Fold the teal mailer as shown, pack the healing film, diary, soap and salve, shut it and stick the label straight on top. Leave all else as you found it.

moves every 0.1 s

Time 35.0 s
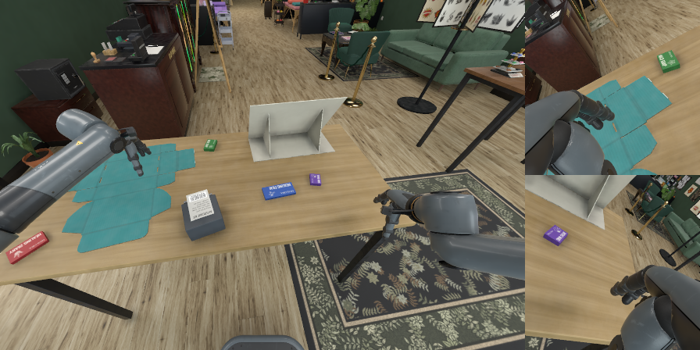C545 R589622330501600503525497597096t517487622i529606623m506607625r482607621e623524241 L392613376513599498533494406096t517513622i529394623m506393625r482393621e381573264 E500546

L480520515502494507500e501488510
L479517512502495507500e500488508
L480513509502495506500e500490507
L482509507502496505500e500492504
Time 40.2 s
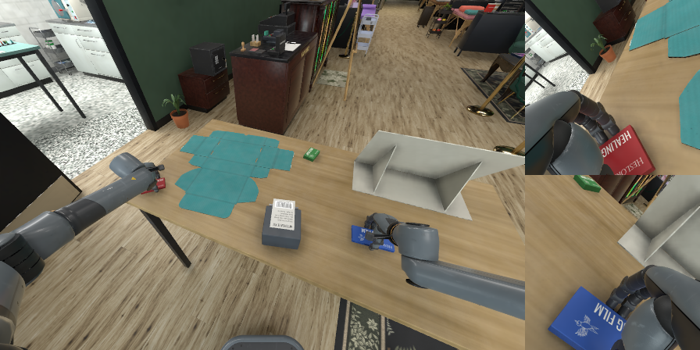C545 R592652330500600502526498596058t517506623i527582625m506580625r485579621e629557241 L383652387499600502540502408056t516493623i526421625m506421625r485422621e391581276 E500546

Rt501514500i499493500m500499500r500499500 Lt501493501i500503500m500501500r500501500
Rt501523499i499489499m500497499r500498500 Lt501485499i499507499m500502499r500501500
Rt501524498i499490499m500495499 Lt501477498i499511499m500504499r500502500
Rt501524498i499489499m500494499 Lt501477498
Lt501477497i499511498m500506498
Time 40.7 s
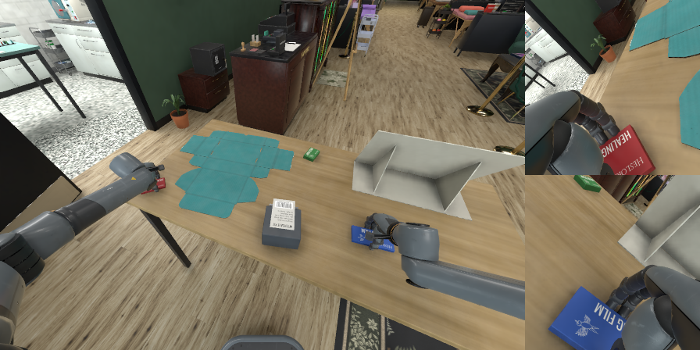C545 R592652330500600502526498596055t516508624i526579625m506579625r484580621e629557242 L383652387499600502540502408053t516492624i526422625m506422625r485422621e391581276 E500546

Lr500503499
Rm500495499r500497499 Li499511498m500506499
R501502501 L499501501
R501496501 L499495501
R501489502 L500488501
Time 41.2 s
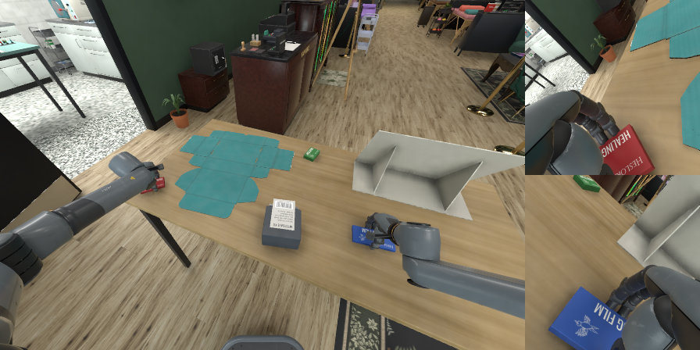C545 R592650330501600502526498596055t516508624i526579625m506580625r484580621e629556241 L383650386499600502540502408053t516491623i526422624m506421625r485423621e391581275 E500546

R497481505 L504479500501501500500e491487497
R493477510501501500500 L509474500501502500500
R485481520500502500500 L518477502500503500500
R480488530500502499500 L529485503500504500500
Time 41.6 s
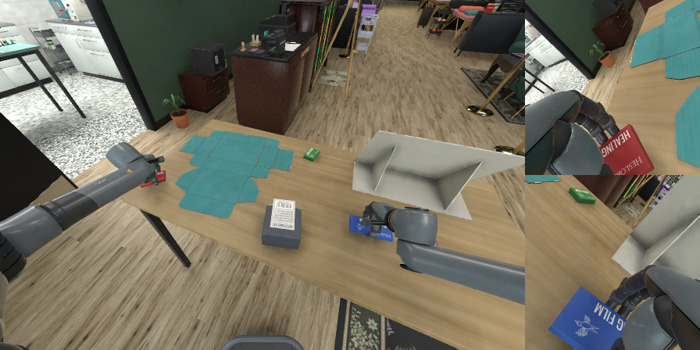C545 R589643335500600503528497596055t516508624i526579625m506580625r484580621e629554244 L388641387499600503537503407053t516491623i526422624m506421625r485423620e388576275 E500546

R475494538500502499500e493538527 L538491505500506500500
R472496541500503500500e488539534 L542493506499506500500
R470496541500503500500 L543494505499506500500
R470497541 L542494505500507500500
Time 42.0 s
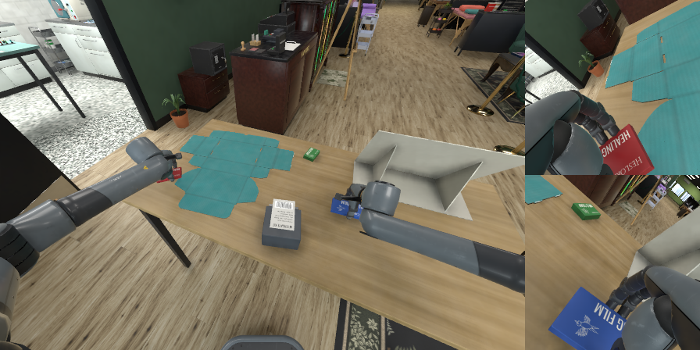C545 R575641354501600502532498595055t516508624i526579625m506580625r484580621e623571257 L407638390499600502528502404053t516491623i526422624m506421625r485423620e391577278 E500546

R470496541501502500500 L543494505500507500500
R471496541501503500500 L543493505500506500500
R472498540501503499500 L543494505500506500500t503478497m500507498
R474501536501503499500e471512535 L543493505500507500500e512500513
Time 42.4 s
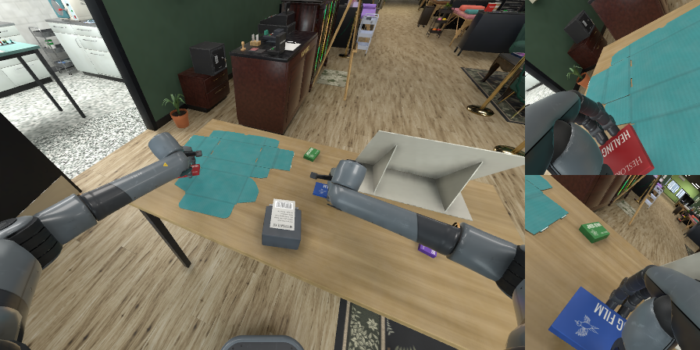C545 R562640371501600502536498593055t516508624i526579625m506580625r484580621e611582274 L426635392499600502519503402053t516491623i526422624m506421625r485423620e396579283 E500546

R480509528t503523497i499489498r500497500 L543494504500507499500e513499514
R487516519501501500500 L542493505500506499500
R494521510 L542494504500506500500
R498521503 L540494504500506500500
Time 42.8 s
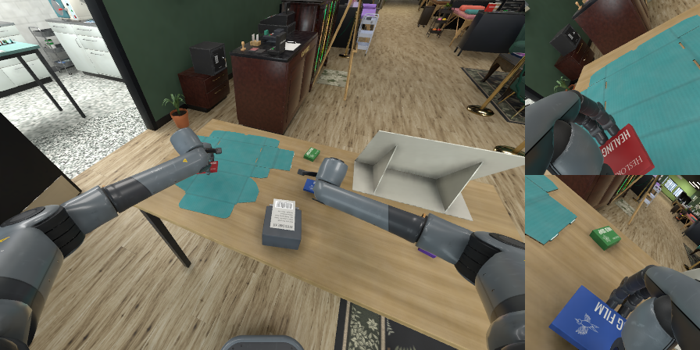C545 R557647378501600502538497593054t517509624i527580625m506580625r484580621e602586282 L445633395500600502509502400053t517491623i526422624m506421625r485424620e403579289 E500546

R500517500 L531495503500505500500
R500511499 L521496502500503500500
Rt501522497m500494499 L511498501
R500501499
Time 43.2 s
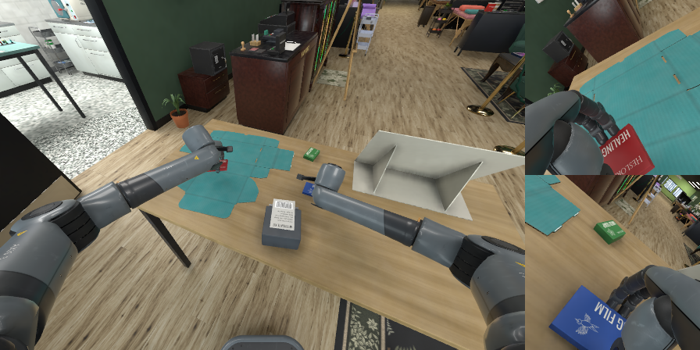C545 R557651378501600503538497593054t517509624i527580625m506580625r484580621e601588282 L453632396500600502505502400053t517491623i526422624m506421625r485424620e407580292 E500546

hold
hold
Rt500511499i500494499m500497499r500499500 L504500499500501500500
Rt501500500i500500501m500499500r500499500 L510500499500502500500
Rt500499500i500501500m500501500r500501500 L516500498500503500500
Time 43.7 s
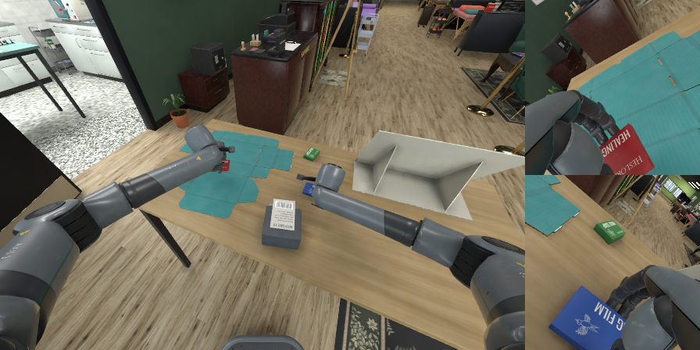C545 R557651378501600503538497593057t518507623i527581625m506581625r484580621e601589281 L455632396500600502503502400053t517491623i526422624m506421625r485424620e408580293 E500546

Rt500499500i500502500m500502500r500502500 L520500498500504500500
Rt500499500i500502500m500503500r500503500 L522500497501504500500
R500498500t500498500i500503500m500503500r500503500 L523500497501504500500e508499506
R500495500t500493500i501508500m500509500r499509500 L524501497500504500500
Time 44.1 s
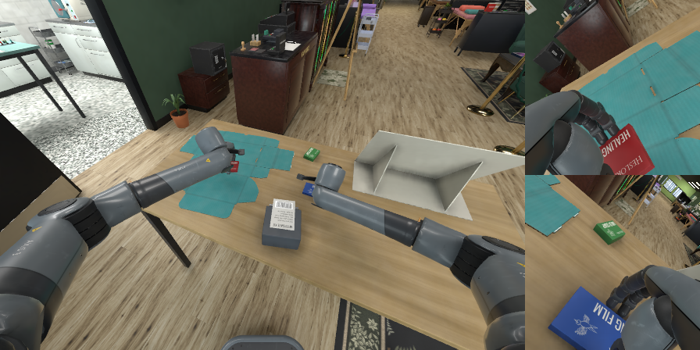C545 R557651378501600503538497593062t518505624i527584625m506584625r484584621e601588282 L465632395500600503497503400053t517491623i526422624m506421625r485424620e411581295 E500546

R500491500t499489500i501513500m500513500r499514500 L523501498500504500500
R501484500i501512500m500512500r499513500 L524501497500504500500
R501475499 L524500497500504500500
R504468497m500503500 L524500496500504500500
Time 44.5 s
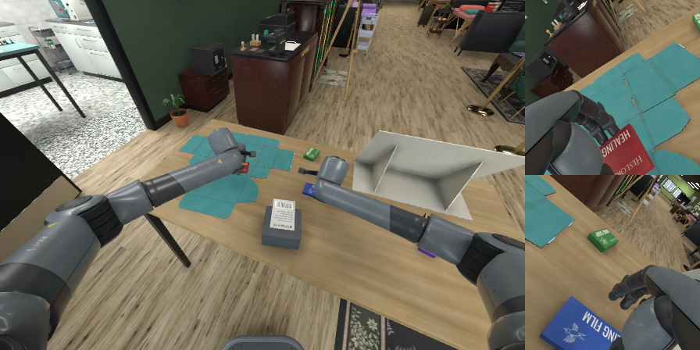C545 R557642378501600503538497593086t517495623i528598625m506598625r483598621e603586281 L476633394500600503491503400053t517491623i526422624m506421625r485424620e416581297 E500546

R509467493499501500500e514483497 L525501496500505500500
R520474485499502500500 L529502496500505500500
R531484478500503500500 L533502495500505500500
R539493472500504501500 L537503494500506500500
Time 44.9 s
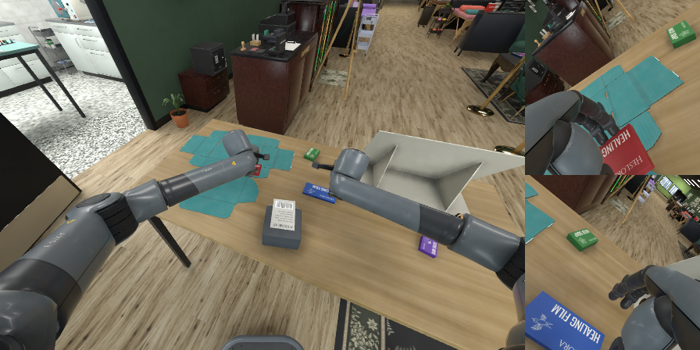C545 R568632371501600503541497591087t516495623i528598625m506598625r483598621e611579276 L489634392500600502483502401053t517491623i526422624m506421625r485424620e423582299 E500546

R543498469499504501500 L539504493501507500500e521500507
R544500468499504500500 L539504493501507500500
R543500469499504500500 L539503493500507500500
R543500469499504500500e520466465 L539504493500507500500
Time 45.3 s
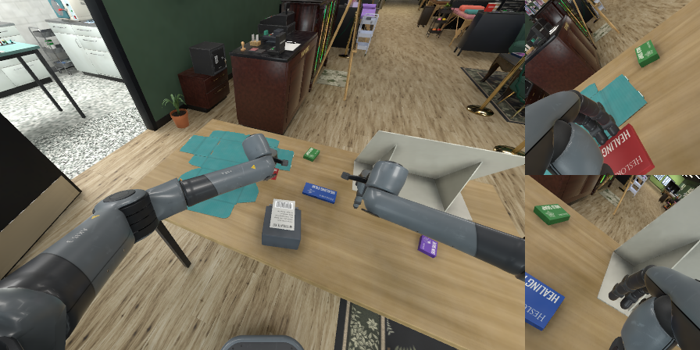C545 R587632357501600502546497589087t516495623i528598625m506598625r483598621e623570260 L506636390500600502473502404053t517491623i526422624m506421625r485424620e433582302 E500546

R544499468500504500500 L539503494501506500500
R544499468500504500500 L538505493500506500500
R544500468499504500500 L536507494500506499500
R544500469499505500500 L528514496501505499500
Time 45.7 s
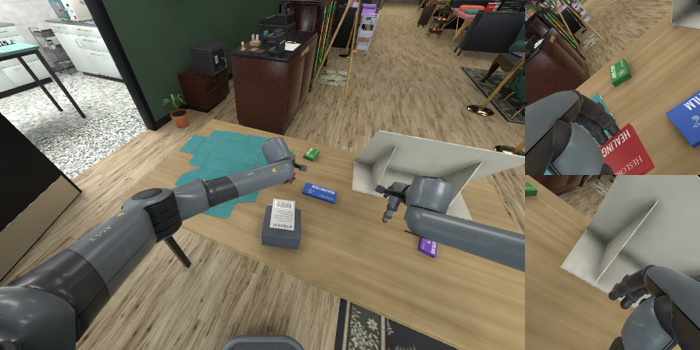C545 R606632344501600502551497586087t516495623i528598625m506598625r483598621e628552246 L522639388501600502464502407053t517491623i526422624m506421625r485424620e445583303 E500546

R544499469500505500500 L519522497501503500500
R544499469500504500500 L509525498500502500500t501478498r500501501
R544499469500504500500 L503525499e509505496
R541501470500504500500 L499519500
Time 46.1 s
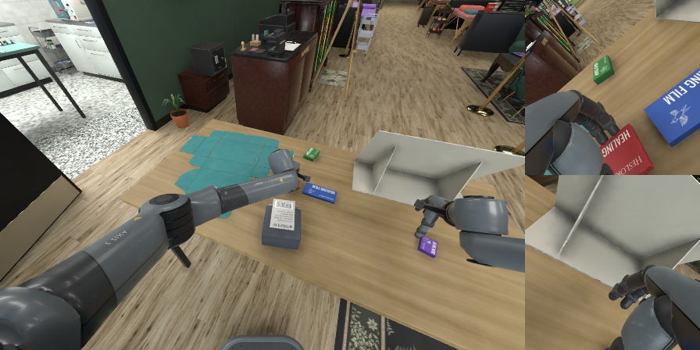C545 R623632332501600503556497583087t516495623i528598625m506598625r483598621e624527242 L526648387501600502462502408053t516491623i526422624m506421625r485423621e452585302 E500546

R536504473500504500500 L499511500
R526507481 L500505500
R516508489 Lm500508498r500502500
R508506495499501500500 L500500500
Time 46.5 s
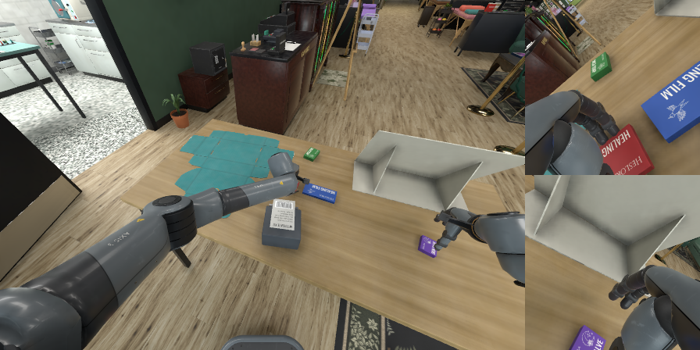C545 R635635324501600502559497581087t516495623i528598625m506598625r483598621e622521241 L526651387501600502462503408053t516491623i526422624m506421625r485423621e453586301 E500546

hold
hold
hold
hold
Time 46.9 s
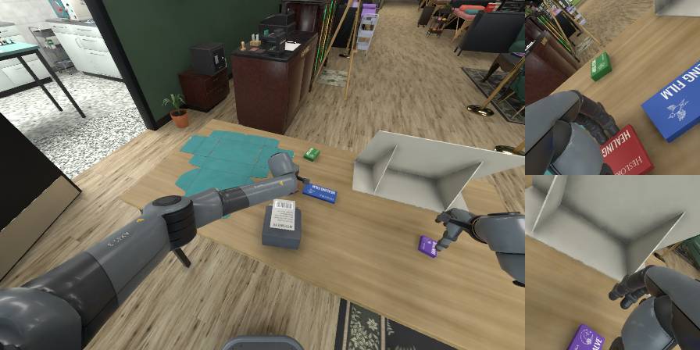C545 R636635324501600502559498581087t516495623i528598625m506598625r483598621e622522241 L526651387501600502462503408053t516491623i526422624m506421625r485424621e453586301 E500546

R499505499t500503500i500498500m500498500r500498500 Lt502483499i499509499m500506499r500502500
R499511499t500505500i500496500m500495500r500496500 Lt501494500i500503500m500502500r500501500
R499518499t500505500r500495500 Lt500501500i500499500m500499500r500499500
R498523499500499500500t500505500i500497500m500495500r500495500 Lt500501500i500499500m500499500r500498500
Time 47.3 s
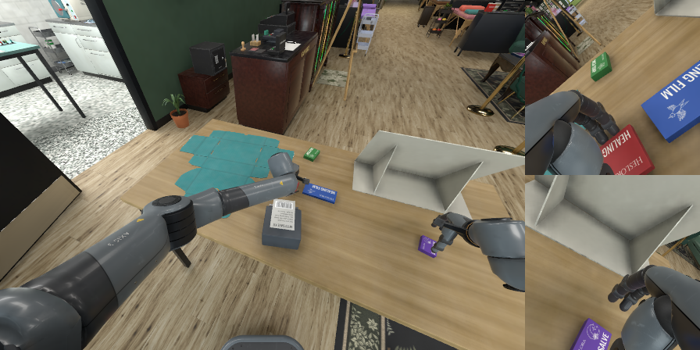C545 R636639323501600502559498581078t517500624i528594625m506594625r483595621e624526241 L526651387501600502462503408055t516492624i526421625m506420625r485423621e453586301 E500546

R499525499t500505500i500496500m500495500r500495500 Lt500501500i500498500m500498500r500497500
R498525499t500505500m500495500r500495500 L500499500t500502500i500498500m500497500r500497500
R498520499t500505500i500497500m500495500r500495500 L500495500t500505500i501493500m500493500r499493500
R499513499t500505500i500496500m500495500r500495500 L499491500t500509500i501488500m500488500r499486500
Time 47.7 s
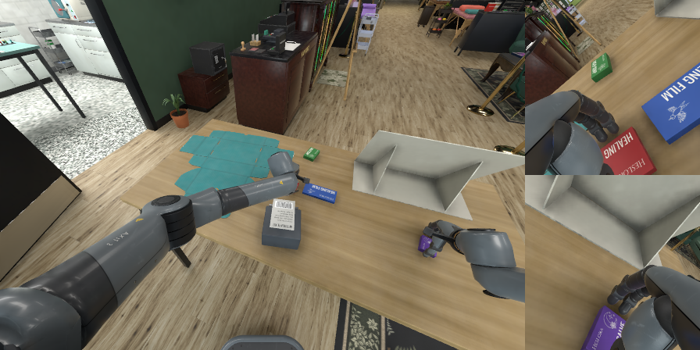C545 R635650323501600502559498581066t517506624i527590625m506587625r484587621e627537240 L526650387501600502462503408065t516496624i527415625m506414625r484417621e453586301 E500546

R500506499t500504500m500495500r500495500 L496484500500499500500t500510500i501486500m500487500r499484500
Rt500504500i500496500m500495500r500495500 L492477500t501506500i501491500
Rt500504500i500496500m500495500r500495500 L483470501500498500500
Rt500505500i500496500m500495500r500495500 L474466502500497500500
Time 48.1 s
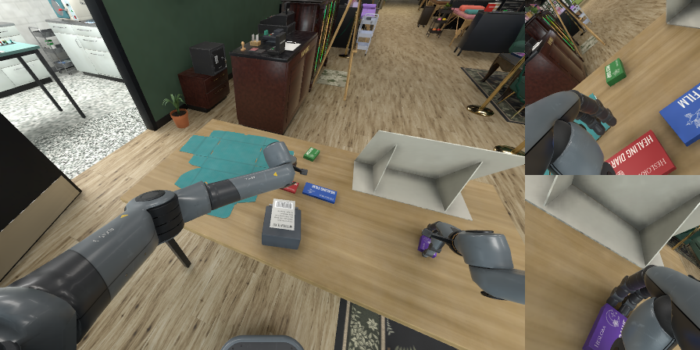C545 R635651323501600502559498581057t517509624i527585625m506582625r484581621e628539239 L521639387501600503464503407084t517504624i528404625m506404625r483403621e446584303 E500546

Rt500499500i500496500m500499500r500495500 L468465503499496500500e467488504
Rt500499500i500496500r500495500 L466466503499496500500t500499500e468487503
Ri500496500m500501500r500495500 L472472503499496500500e475490501
Ri500495500r500501500 L480481501
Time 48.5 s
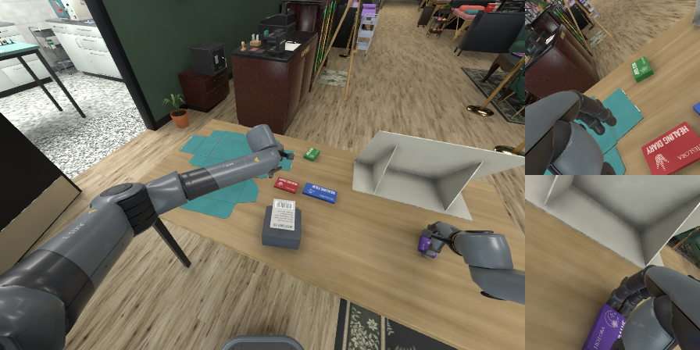C545 R635651322501600502559498581057t517508624i527581625m506581625r485577621e628539239 L509627388501600503469503405083t517503624i528404625m506403625r483403621e433579304 E500546

Rt500501500i500495500r500502500 L490489501500499501500
R500500500t500508500i500497499m500497499r500499500
Rt501517499i500494499m500495499
Rt501523498i499490499m500493499r500497499
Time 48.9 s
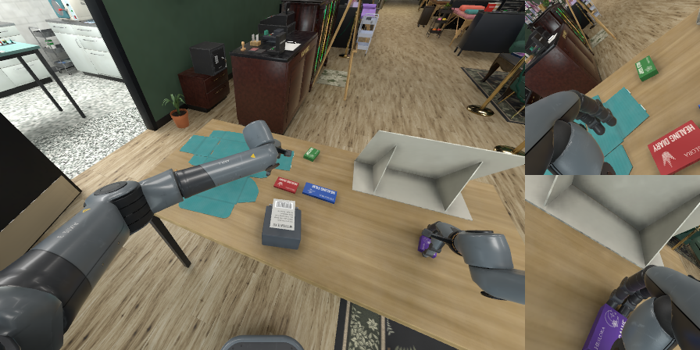C545 R635651322501600502559498581053t516510624i527579625m506581624r485576621e628539239 L507624388500600503470503405083t517503624i528404625m506403625r483403621e431578304 E500546

Ri499489499r500497499
Rt502521497i499487498m500492498
hold
hold
R500493500 L492497495
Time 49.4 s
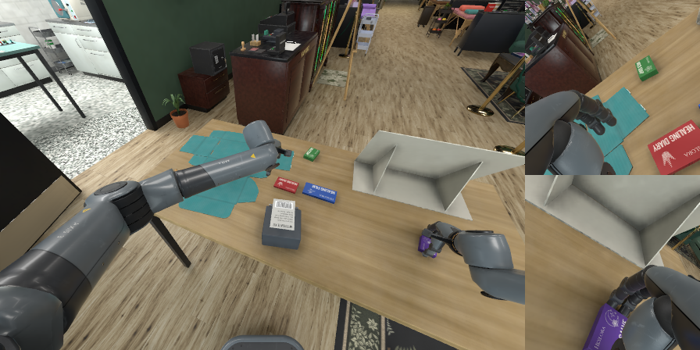C545 R635651322501600502559498581053t516511623i526579625m506580624r485574620e627539239 L506624388500600503470503405083t517503624i528404625m506403625r483403621e431578304 E500546

R499486500 L483495490
R495478502 L473492484499500499500
R490474505500499500500 L466489479
R479478511500498500500 L461487476499501500500
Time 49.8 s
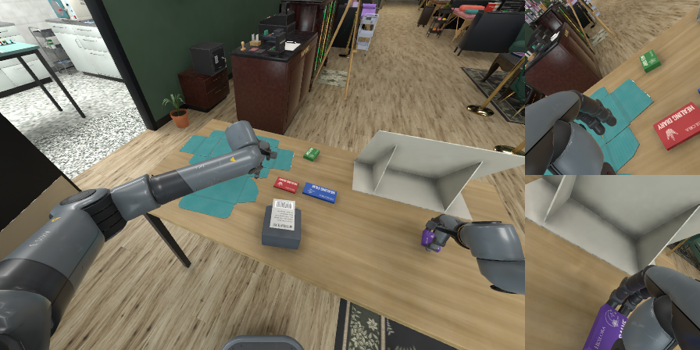C545 R632642324502600502558498582053t516511623i526579625m506580624r485574620e626531241 L494620380501600503470503405083t517503624i528404625m506403625r483403621e419579299 E500546

R469485516500498500500 L460487475e458492481
R461491521500497500500 L459487475498501501500
R456495524500497500500 L459487475
R454496525500497500500 L459487475498501500500
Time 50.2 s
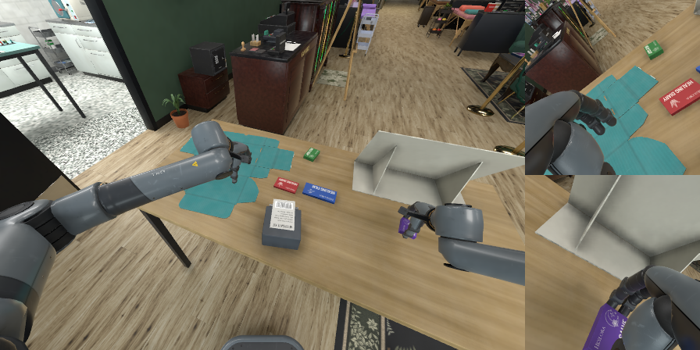C545 R617639332501600502555498583052t516511623i526579625m506580624r485574620e627537241 L479615371500600502469502405083t517503624i528404625m506403625r483403621e401576289 E500546

R454495525500497500500e505540510 L459487475
R454495525500497500500e502542516 L461487476
R454495525500497499500e498544520 L464488477498501500500
R455496525500497499500t503521497m500492499e494543524 L471491482
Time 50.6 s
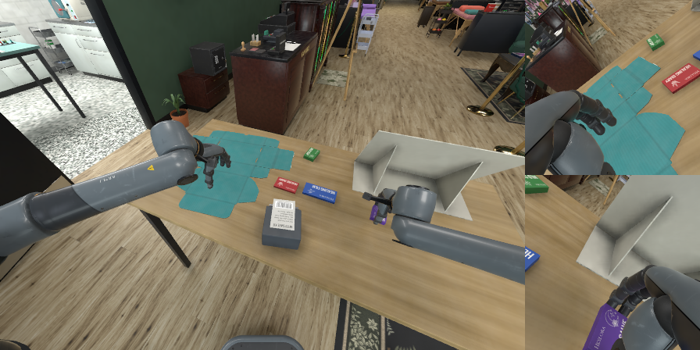C545 R595636344502600502551498586052t516511623i526579625m506580624r485574620e628556248 L461608359500600501467501405083t517503624i528404625m506403625r483403621e386569276 E500546

R455496525501497500500e490538528 L480494488
R455495526501496500500 L490496494
R456495527500497500500
R459497529500497500500
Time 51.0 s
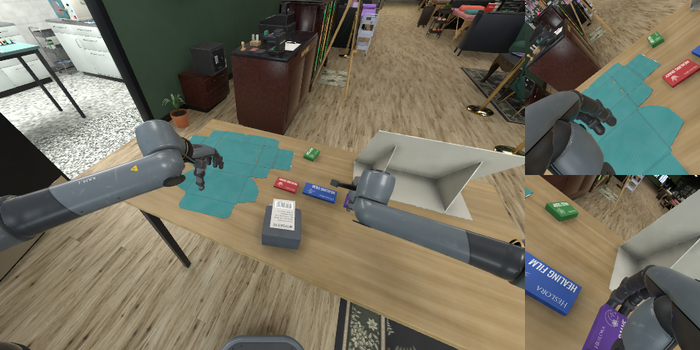C545 R575634355502600502547498588052t517511623i526579625m506580624r485574620e622572261 L457607356500600500467500406083t517503624i528404625m506403625r483403621e382566271 E500546

R464498532501497500500
R472499538501497500500 L499500500
R479501544500497500500e475510535
R485503548500497500500e473506535 L500500500
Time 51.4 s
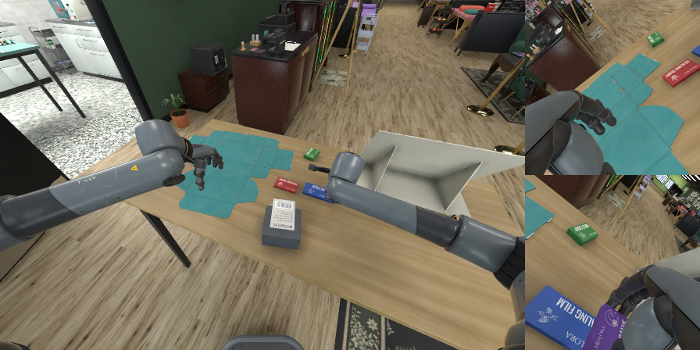C545 R563635373502600502543498590052t517511623i526579625m506580625r485574620e611580276 L457607356500600500467500406083t517503624i528404625m506403625r483403621e382566271 E500546

R488503550e471504533
R489503550501498501500e469503532
R489503550502497501500e467501531
R489505548501497500500e463499530
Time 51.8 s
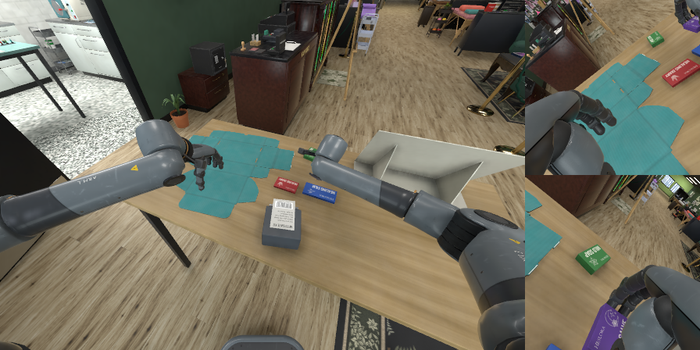C545 R558636392501600501540498591052t517511623i526579625m506580625r485574620e597581291 L457607356500600500467500406083t517503624i528404625m506403625r483403621e382566271 E500546

R490507545501498500500e461498527
R493515535
R497522523502499500500
R500525511
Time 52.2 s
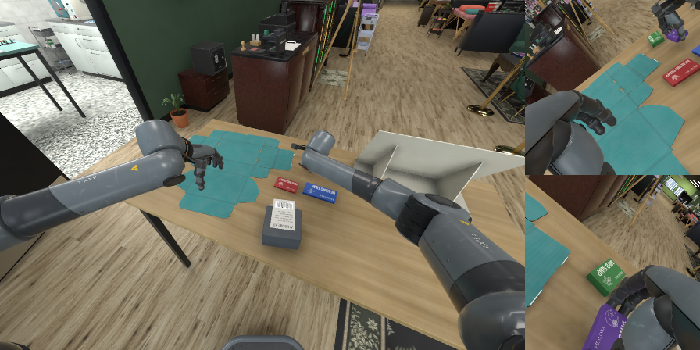C545 R554643407501600501538498593052t517511623i526579625m506580625r485574620e581581300 L457607356500600500467500406083t517503624i528404625m506403625r483403621e383566271 E500546

R502524503
R502519500
R501511500
R501505500
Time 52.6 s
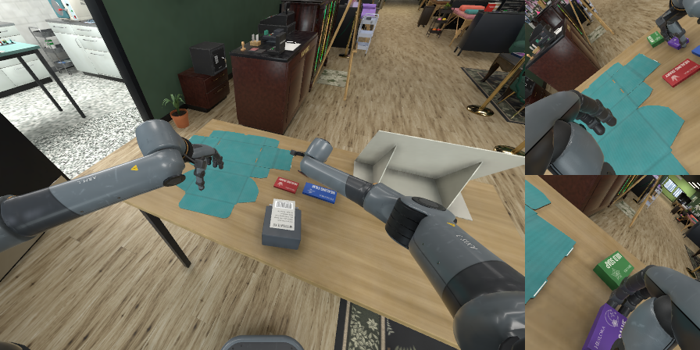C545 R554651408501600502538497593052t517511623i526579625m506580625r485574620e576584300 L457607356500600500467500406083t517503624i528404625m506403625r483403621e382566271 E500546

hold
hold
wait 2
Rt502516499i499491499m500494499r500500501
Rt501505500i500497500m500498500r500500501
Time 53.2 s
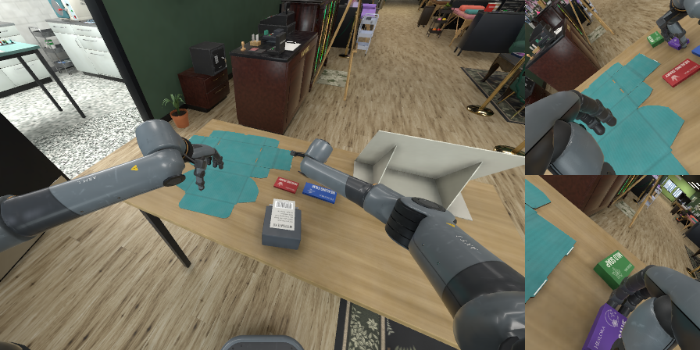C545 R554651408501600503538497593053t517510623i526579625m506580625r485574621e576584300 L457607356500600500467500406083t517503624i528404625m506403625r483403621e383566271 E500546

Rt500499500i500501500m500501500r500501500
Rt500499500i500501500m500501500r500502499
Rt500499500i500502500m500502500r500503499
Rt500498500i500502500m500502500r500503500
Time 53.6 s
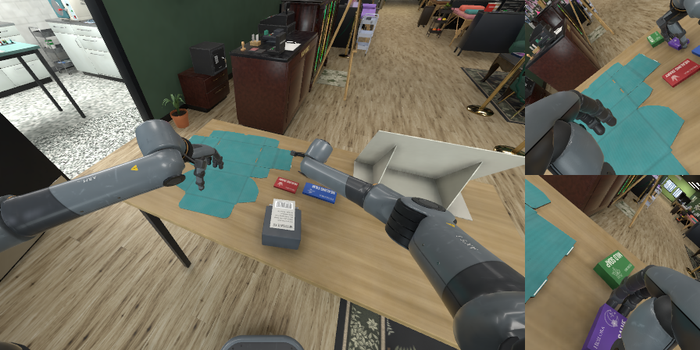C545 R554651408501600503538497593057t517508623i527581625m506582625r485575620e576584300 L457607356500600500467500406083t517503624i528404625m506403625r483403621e382566271 E500546

Rt500495500i501506500m500506500r499507500
Rt500491500i501511500m500510500r499516501
Rt500490500i501513500m500512500r499516500
Rr499512500
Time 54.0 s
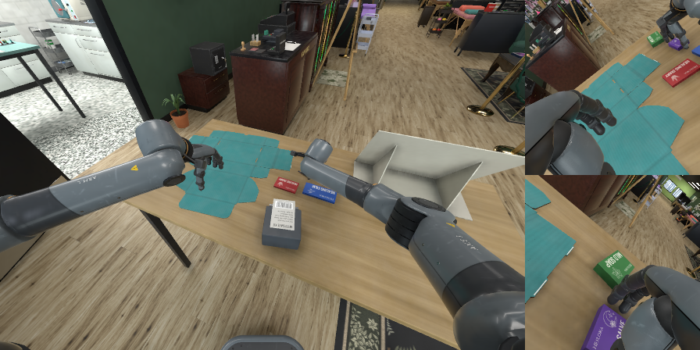C545 R554651408501600503538497593076t517499624i528593625m506592625r483591621e576584300 L457607356500600500467500406083t517503624i528404625m506403625r483403621e383566271 E500546

Rt500497500
Rr500503500
hold
Rt500501500
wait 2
R500499500
R500496500
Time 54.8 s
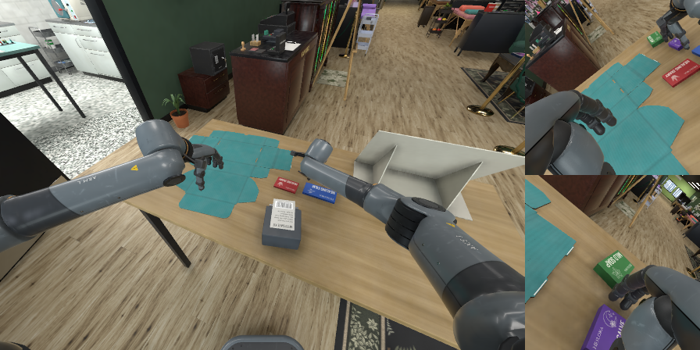C545 R554651408501600503538497593082t517497624i528596625m506596625r483597621e576584300 L457607356500600500467500406083t517503624i528404625m506403625r483403621e383566271 E500546

R500492500
R500484499
R500476499
R499467498499499500500e514487500
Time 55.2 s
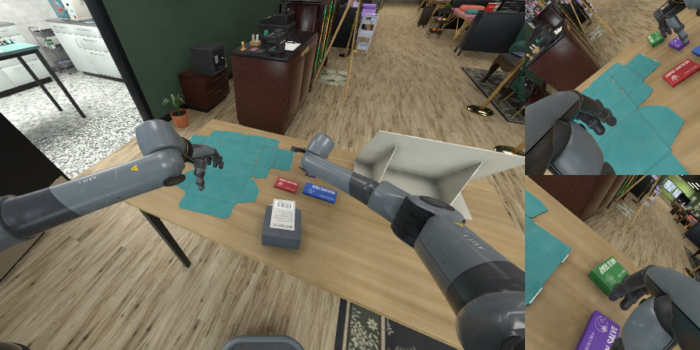C545 R554644408501600503538497592082t517497624i528596625m506596625r483597621e579583300 L457607356500600500467500406083t517503624i528404625m506403625r483403621e383566271 E500546

R498462494499497500500e519485499
R493463484499493500500e526488493
R488467473499489500500e530491488
R484473464499485500500e533492483
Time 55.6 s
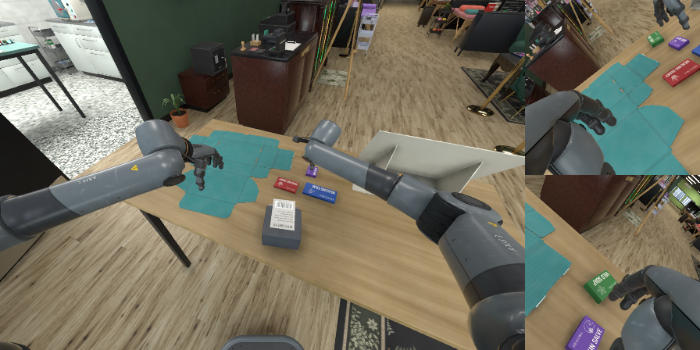C545 R551629401501600503529497596082t517497624i528596625m506596625r483597621e590577297 L457607356501600500467500406083t517503624i528404625m506403625r483403621e383566271 E500546

R481477458499482500500
R480480455498481500500
R479480455498481500500
R479480455498481501500
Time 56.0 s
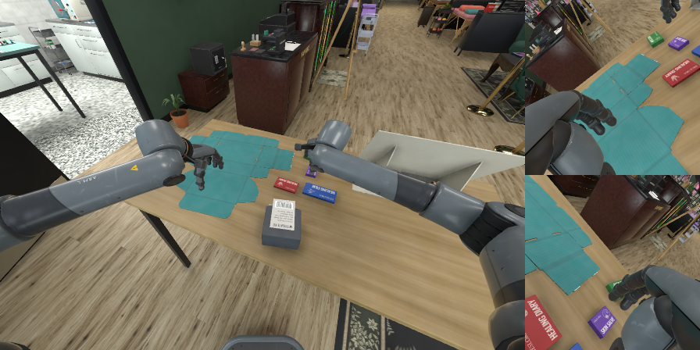C545 R543619383501600503501497600082t517497624i528596625m506596625r483597621e603574289 L457607356500600500467500406083t517503624i528404625m506403625r483403621e382566271 E500546

R479480455498481501500
R480480456497481500500
R481482458497482500500e515485488
R485485467498485500500e512485491
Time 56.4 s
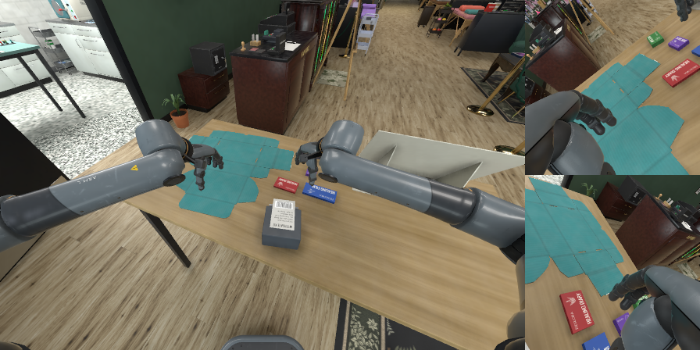C545 R534610364501600501474499597082t517497624i528596625m506596625r483597621e611569282 L457607356500600500467500406083t517503624i528404625m506403625r483403621e382566271 E500546

R489490477499490500500
R494495489499495501500
R498499497499498501500
hold
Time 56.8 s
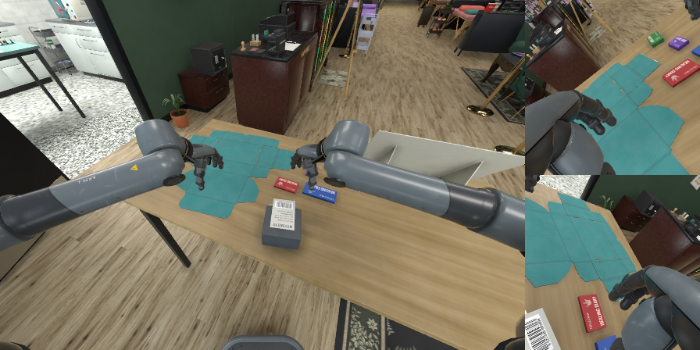C545 R532607358500600500465500594082t517497624i528596625m506596625r483597621e613567280 L457607356500600500467500406083t517503624i528404625m506403625r483403621e382566271 E500546

hold
E498500
E482497
E453493
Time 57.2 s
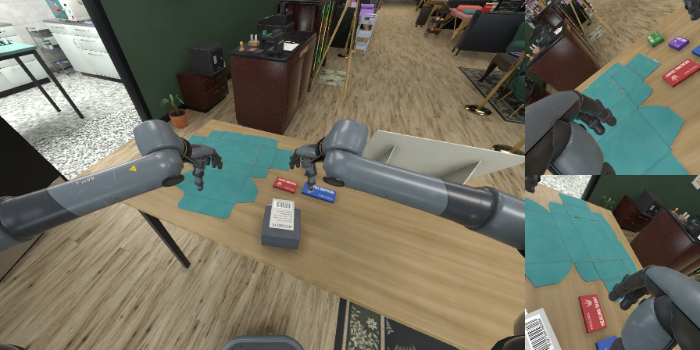C545 R531607358500600500464500593082t517497624i528596625m506596625r483597621e613567281 L456607356500600500468500405083t517503624i528404625m506403625r483403621e382566270 E500546

E419488
E391484
E376482
E379482
